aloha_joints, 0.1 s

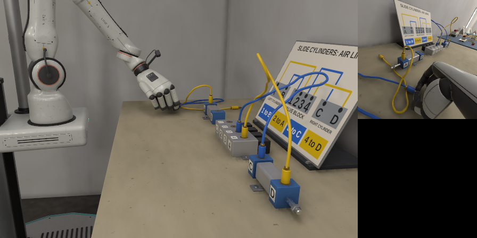R joints -14 -2 143 -85 42 144, 525 -11 6, 39 13 -91, 32 -95 0, 0, tips 25 54 153, 27 75 155, 10 64 89, -14 60 80, -31 60 72. Torso joints 447. Base. Camera 244 -1207 332, 24 93 -28, 97 -25 0
[-0.240, -0.033, 2.500, -1.481, 0.737, 2.515, 0.00, 0.025, 0.054, 0.153, 0.027, 0.075, 0.155, 0.010, 0.064, 0.089, -0.014, 0.060, 0.080, -0.031, 0.060, 0.072, 0.447, 0.000, 0.000, 0.000]

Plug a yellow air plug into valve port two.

[-0.233, -0.012, 2.479, -1.517, 0.746, 2.575, 0.00, 0.025, 0.060, 0.150, 0.028, 0.071, 0.153, 0.009, 0.065, 0.087, -0.015, 0.061, 0.079, -0.031, 0.060, 0.071, 0.447, 0.000, 0.000, 0.000]
